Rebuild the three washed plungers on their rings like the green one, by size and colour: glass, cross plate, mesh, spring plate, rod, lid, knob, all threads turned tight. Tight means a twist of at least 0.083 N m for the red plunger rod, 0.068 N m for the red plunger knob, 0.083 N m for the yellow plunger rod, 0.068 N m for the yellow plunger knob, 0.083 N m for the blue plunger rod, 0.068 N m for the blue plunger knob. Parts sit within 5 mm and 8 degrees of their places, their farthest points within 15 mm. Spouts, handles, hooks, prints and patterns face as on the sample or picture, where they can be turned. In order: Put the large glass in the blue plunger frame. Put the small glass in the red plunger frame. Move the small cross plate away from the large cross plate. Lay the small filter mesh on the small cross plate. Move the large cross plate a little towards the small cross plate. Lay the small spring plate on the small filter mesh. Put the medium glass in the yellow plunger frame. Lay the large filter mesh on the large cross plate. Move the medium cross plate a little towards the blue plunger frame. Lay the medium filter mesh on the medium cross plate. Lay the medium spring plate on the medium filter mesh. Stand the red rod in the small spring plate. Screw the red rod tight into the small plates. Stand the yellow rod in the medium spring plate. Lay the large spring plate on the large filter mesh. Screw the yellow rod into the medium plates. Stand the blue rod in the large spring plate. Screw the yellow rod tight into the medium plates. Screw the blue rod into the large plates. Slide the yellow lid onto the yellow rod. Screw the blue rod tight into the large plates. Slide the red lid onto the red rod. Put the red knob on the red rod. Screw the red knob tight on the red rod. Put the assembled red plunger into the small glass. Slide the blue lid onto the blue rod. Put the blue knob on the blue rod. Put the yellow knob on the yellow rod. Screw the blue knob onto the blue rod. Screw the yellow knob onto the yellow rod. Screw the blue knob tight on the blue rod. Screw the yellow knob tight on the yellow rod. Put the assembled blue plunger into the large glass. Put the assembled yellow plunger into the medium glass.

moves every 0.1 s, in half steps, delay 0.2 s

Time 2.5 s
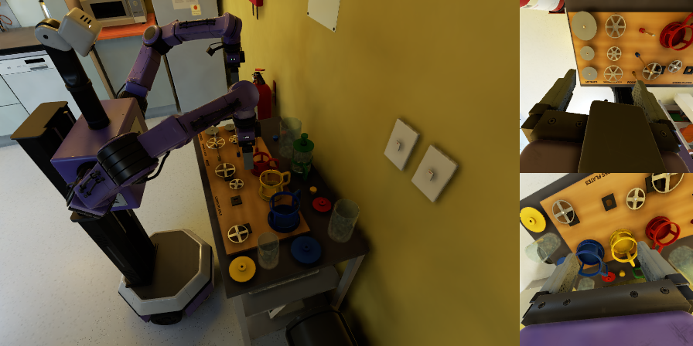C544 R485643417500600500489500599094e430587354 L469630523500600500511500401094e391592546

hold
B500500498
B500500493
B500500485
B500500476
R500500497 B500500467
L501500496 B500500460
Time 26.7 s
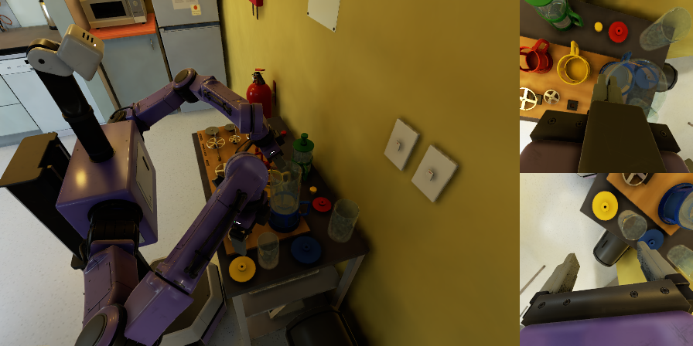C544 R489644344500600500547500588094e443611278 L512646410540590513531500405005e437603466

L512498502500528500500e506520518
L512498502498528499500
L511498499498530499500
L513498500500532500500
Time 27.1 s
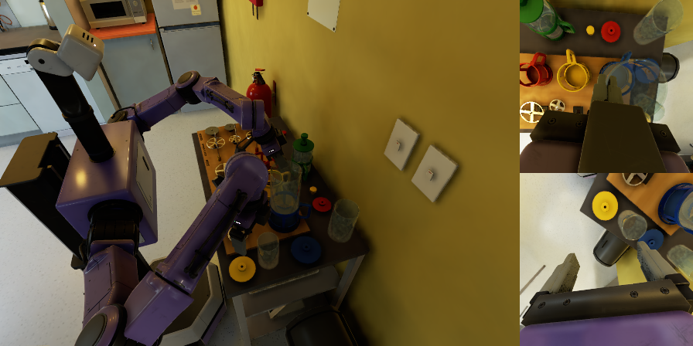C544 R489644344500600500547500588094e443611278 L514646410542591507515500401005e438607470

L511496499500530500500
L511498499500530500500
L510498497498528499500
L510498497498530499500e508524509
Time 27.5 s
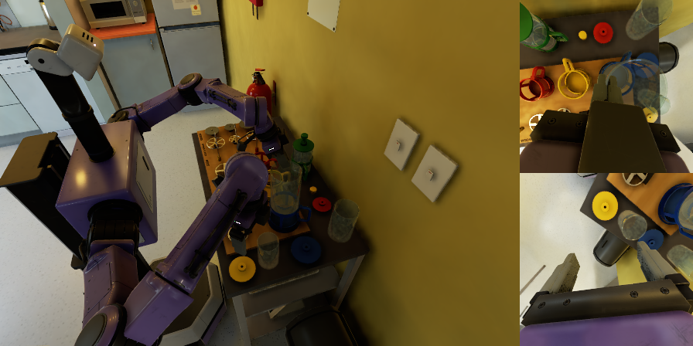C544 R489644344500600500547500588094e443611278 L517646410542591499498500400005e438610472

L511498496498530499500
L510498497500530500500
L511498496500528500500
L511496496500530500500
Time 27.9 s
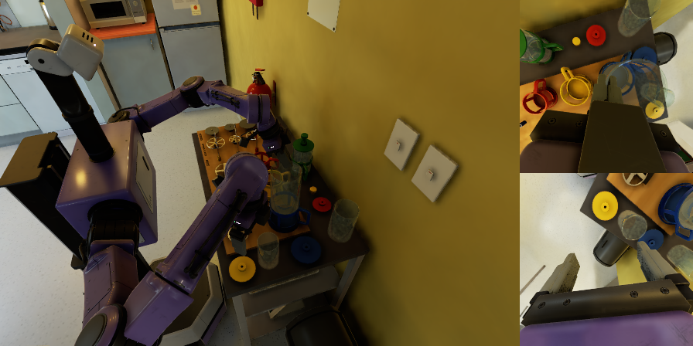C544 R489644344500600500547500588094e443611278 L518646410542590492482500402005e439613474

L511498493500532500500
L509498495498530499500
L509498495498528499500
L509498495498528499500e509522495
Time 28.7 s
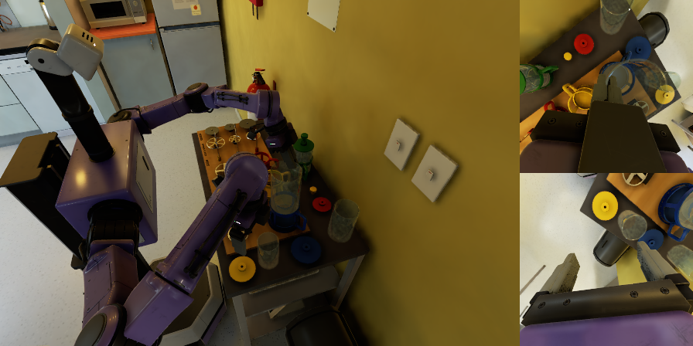C544 R489644344500600500547500588094e443611278 L522646408537590479450500413005e441619473

L506498492500530500500
L507498491500532500500
L507498491500530500500
L507498491498530499500
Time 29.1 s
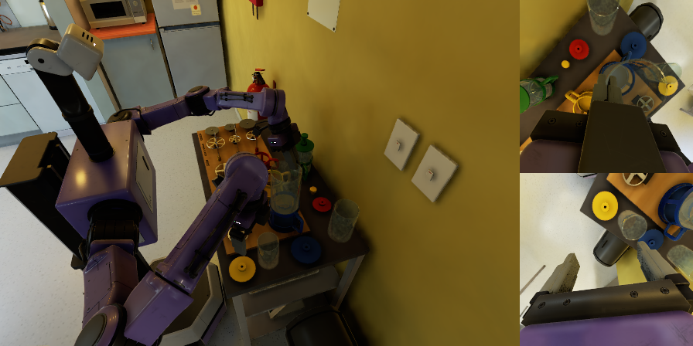C544 R489644344500600500547500588094e443611278 L523646407533591473437500422005e442620471

L507498491498528499500
L507498491500530500500
L506498489500530500500
L504498488500530500500e505508465
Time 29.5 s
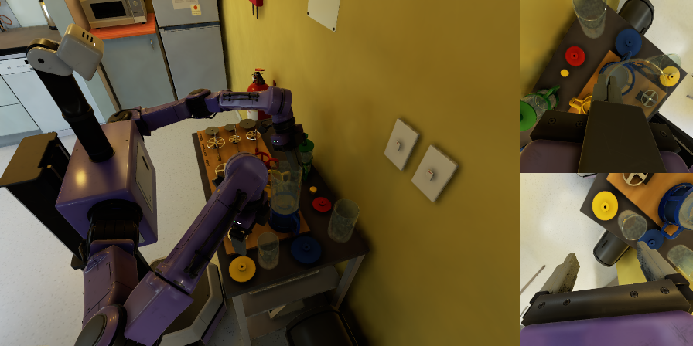C544 R489644344500600500547500588094e443611278 L525646405528590468425500434005e443622468

L503498490498528499500
L503498490500530500500
L503498490500530500500
L503498490500528500500
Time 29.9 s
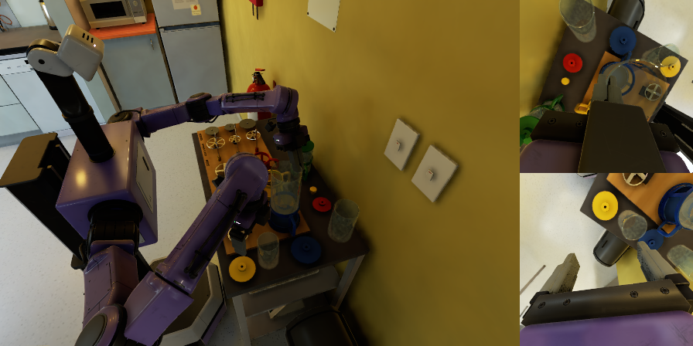C544 R489645344500600500547500588094e443611278 L526646403523590464415500447005e444622463

L502498491500522500500
hold
hold
hold
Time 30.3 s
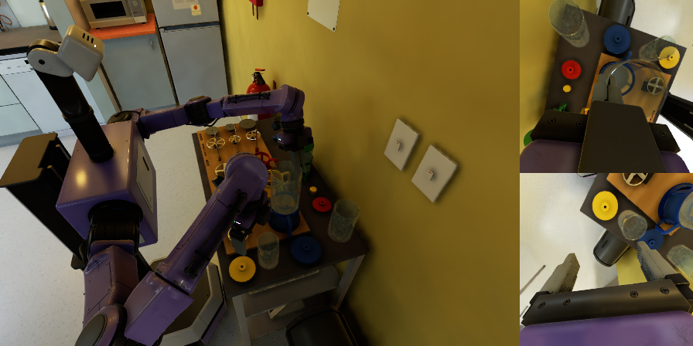C544 R489644344500600500547500588094e443611278 L526646402517590461408500461005e444622456

hold
L500498500500500500515
hold
hold
hold
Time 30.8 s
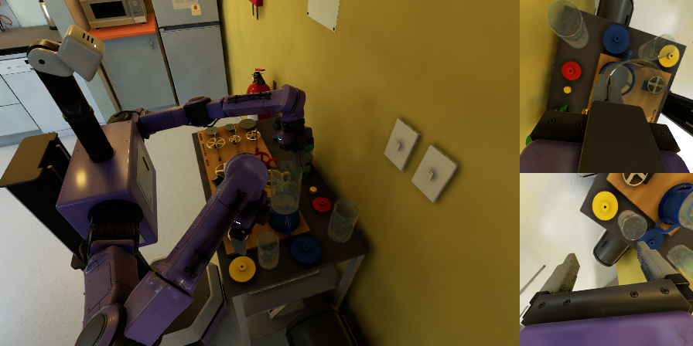C544 R489644344500600500547500588094e443611278 L526646402516590461408500462008e444622455

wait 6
L498488499
L498472499
L494450498
L487438494501500498540
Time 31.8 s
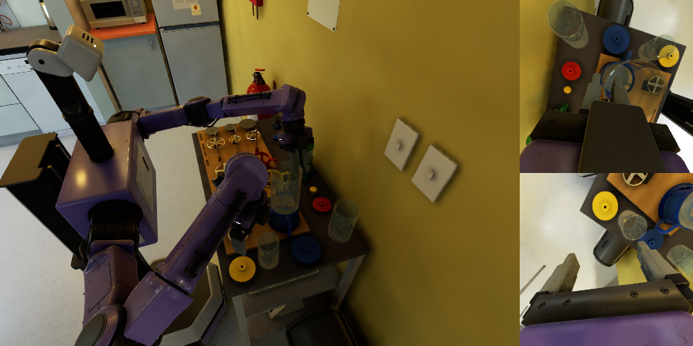C544 R489644344500600500547500588094e443611278 L527645402516590461408500462020e444621454

L468450482501502498540
L450474473500500500540e504504549
L446496472500500500527e507518562
L451504479499500502500e504520552
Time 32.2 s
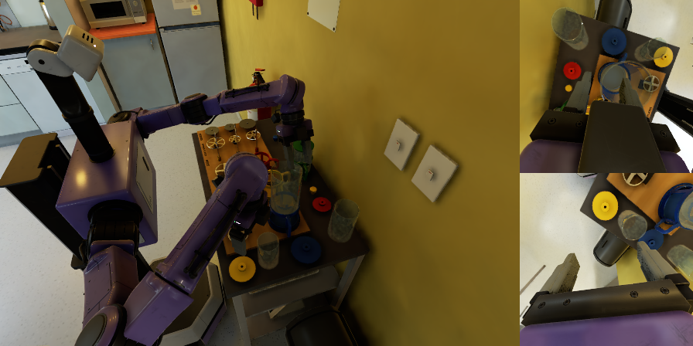C544 R489644344500600500547500588094e443611278 L525637401517590461408501462060e443617452

L467504487e502512530
hold
hold
hold
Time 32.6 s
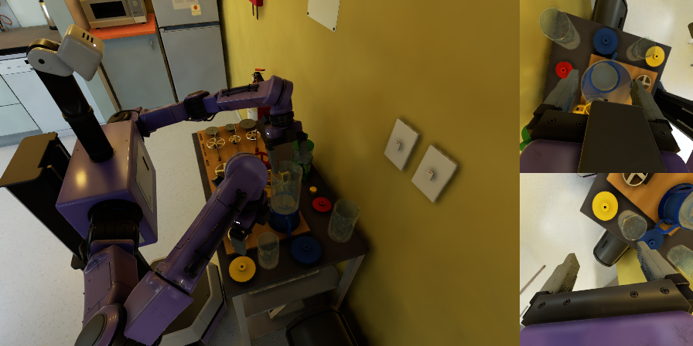C544 R489644344500600500547500588094e443611278 L517637396517590461408501462087e443619460

hold
L502510501
L502520501
L501532498
L501536498
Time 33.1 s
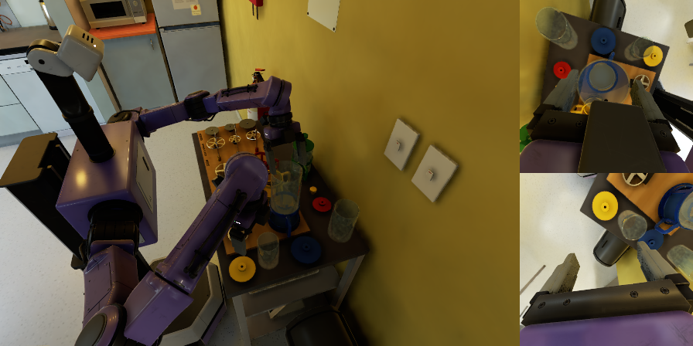C544 R489644344500600500547500588094e443611278 L516637396516590461407500462087e443619461

L500536497
L498534499
L500526497
hold
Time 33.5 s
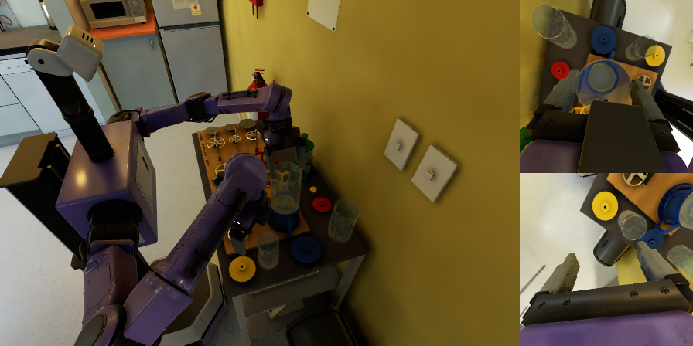C544 R489644344500600500547500588094e443611278 L516642396516590461407500462087e444622463

hold
hold
L500502500
hold
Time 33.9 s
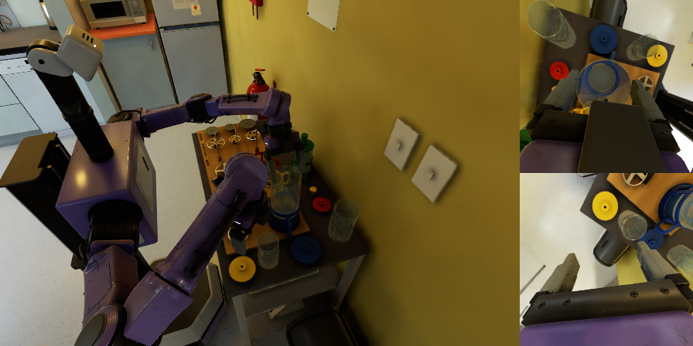C544 R489644344500600500547500588094e443611278 L516645395516590461407500462087e444623464

L500508500
L502516501
L502530501e503524505
L502544501
L502554501
L502558501
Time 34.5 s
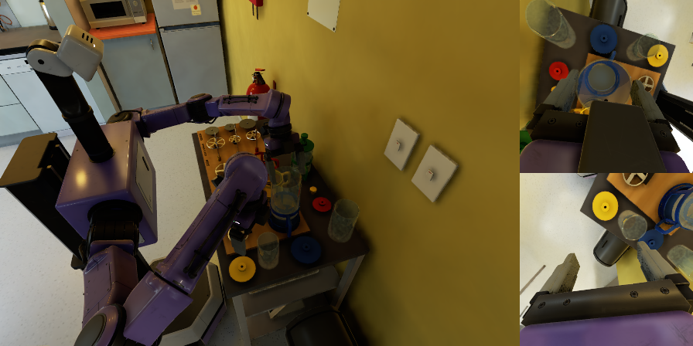C544 R489644344500600500547500588094e443611278 L516646395516590461407500462087e444624464

L502556501
L502550501
L502542501
L502534501
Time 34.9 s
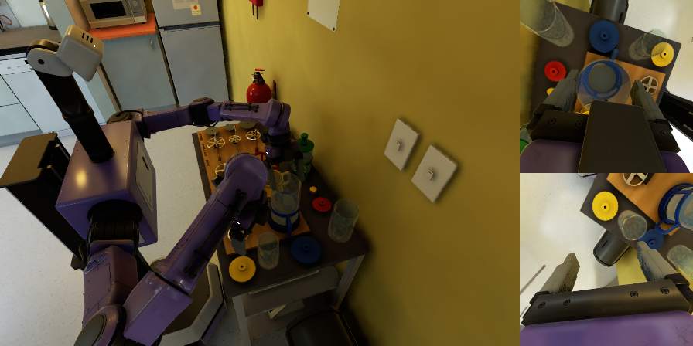C544 R489644344500600500547500588094e443611278 L516654396516590460407500462087e444629466

L502526501
hold
hold
hold
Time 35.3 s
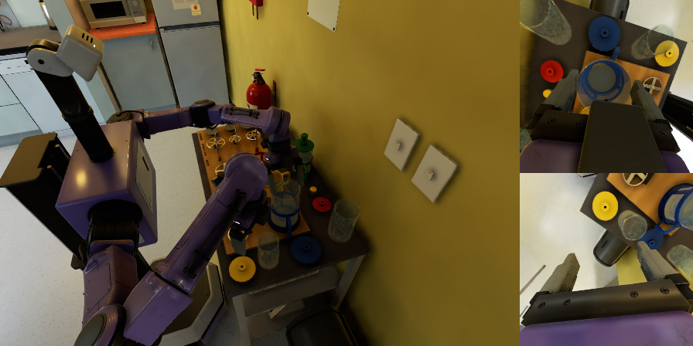C544 R489644344500600500547500588094e443611278 L517659396516590460407500462087e444632468

hold
R505502504500504503490 L503496500
R507506511502510504500 L501482506502498501500e500494497
R515522522505520509500 L495466535504490501500e495486522
R521542532509530515500 L489458571506480502484e486484553
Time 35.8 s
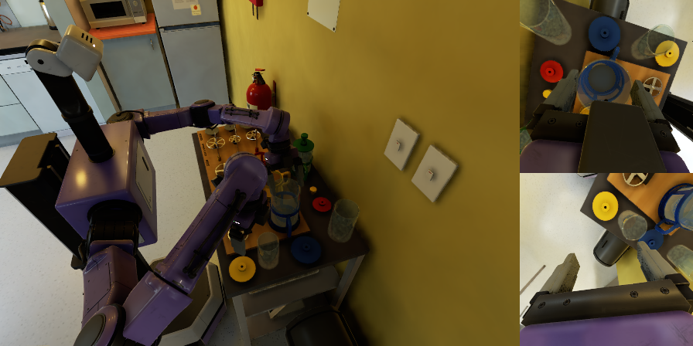C544 R489644344500600500547500588094e443611278 L516659396516590460407500462087e444632468

R523560542513536518500 L481468610508472503500e477482587
R525572546515540520500 L476486632509466505500e465488605
R528576548516542518500 L472504644511462506500e457492612
R528580548518542517500 L470514647509460507500e451498609
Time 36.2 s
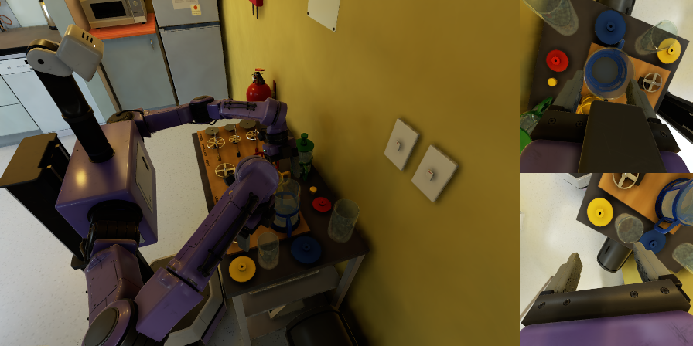C544 R492650348493600505558500581084e446611280 L515654404519591464411500455071e443630474

R529580547519542515500 L465518646509460507500e445496604
R528580545520540513500 L462518647508460509500e444498596
R524570537517532511500 L458520646510460510500e439500589
R517556527512524507500 L457518647510460510500e433496584
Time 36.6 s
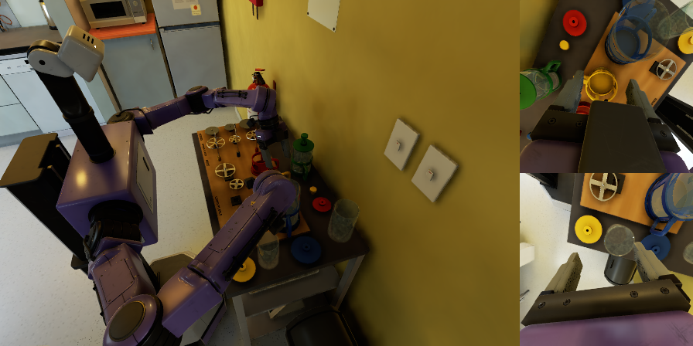C544 R496662356485598516575501566084e451615282 L510655426523594473422500437071e435629491

R509536515 L454520645508460512500e430498578
L452520643508460512500e427498572
L449518641507460511500e428498565
L446520641507460511500e423498561
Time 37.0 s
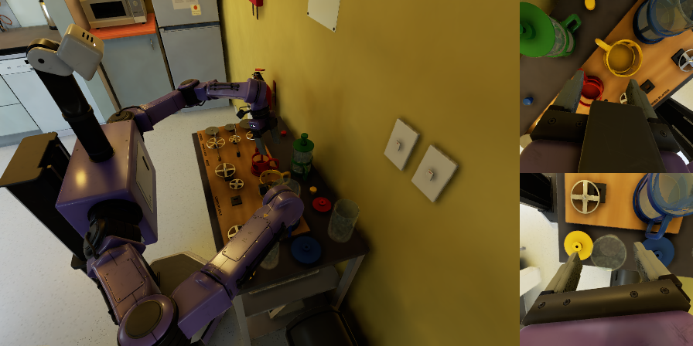C544 R499672361483595525584501554084e454618283 L504659449523596482438500422071e425629505

L443520642506460512500e422498556
R500500500 L440522639506458512500e422500550
L440526636506460512500e420506546
L438532632504460511500e422508540
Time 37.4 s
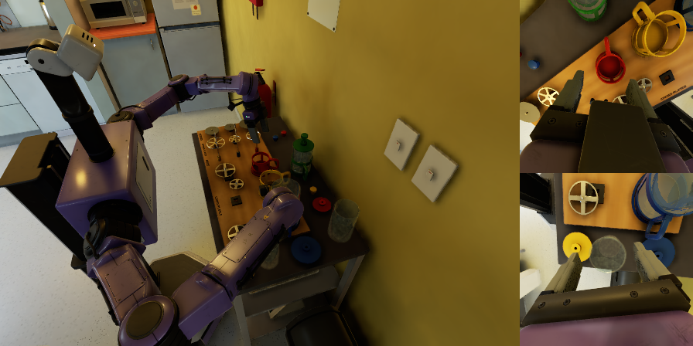C544 R499673361483595526585500553084e454618283 L495662471521597490456500410071e412629515

L438540629503462512500e423516536
L436548625503462512500e421518532
L434554624503462512500e422520527
L433558623503462512500e426520523
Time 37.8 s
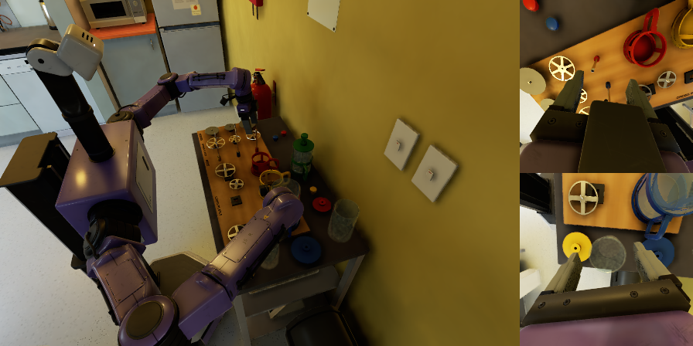C544 R499673361484595526585500553084e454618283 L485666492516599496477500403071e399630522

L431558619501462511500
L429558618500464513500
L429558615498464512500
L427560613498464512500
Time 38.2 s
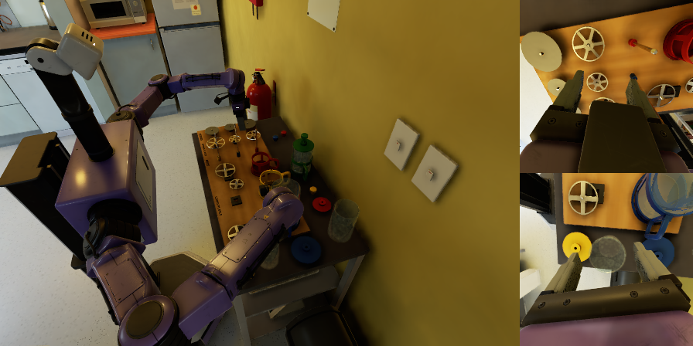C544 R499673361484595526585500553084e454618283 L474675512510600500498500400071e387633526

L429562605500466510500
L434562596500468510500
L450556573499476507500
L464544548501484506500
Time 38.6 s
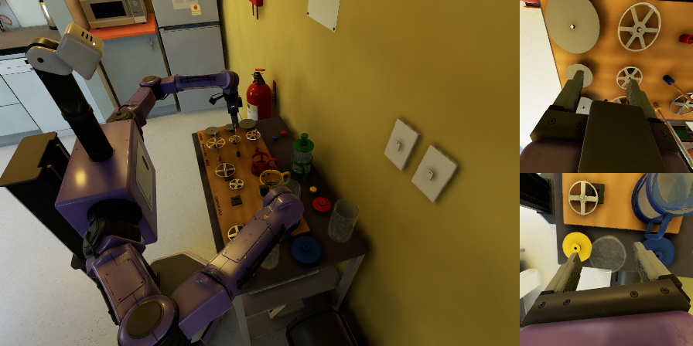C544 R499673361484595526585500553084e454618283 L462685530504600500518499402071e377635527

L482528526500492503500
hold
L498504503
hold
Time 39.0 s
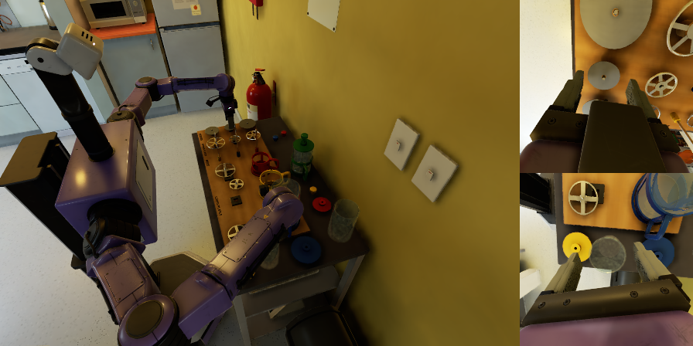C544 R499673361484595526585500553084e454618283 L455692539500600500529500404071e372636527

hold
R500510500
R497522500
R497540500
R498552499
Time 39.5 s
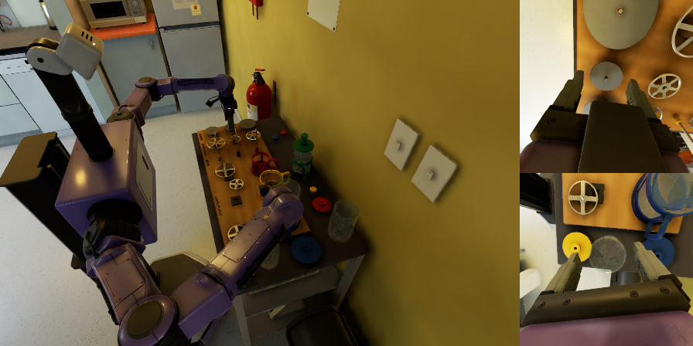C544 R499673361484595526585500553084e454618283 L455693540500600500529500404071e372636527

R498550499
R500540500
R500524500
hold
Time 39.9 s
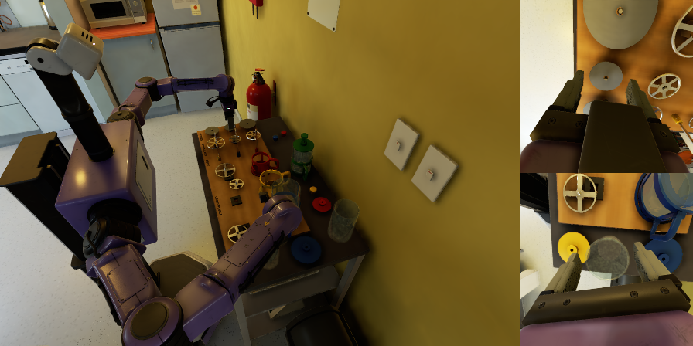C544 R499681361483595526585500553084e455620283 L455693540500600500529500404071e372636527

hold
hold
R500500500501500498478
hold
R500500500
